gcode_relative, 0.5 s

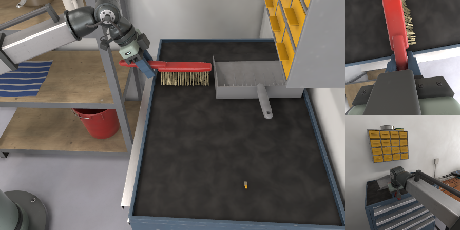R 504 753 39, 32 31 -90, 70 -72 0, 26. Camera 1136 344 644, -54 41 -74, 65 76 -6

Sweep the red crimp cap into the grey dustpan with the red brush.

G91 G1 X-53.3 Y53.4 Z0.0 A-0.2 B0.0 C0.2 S0.0
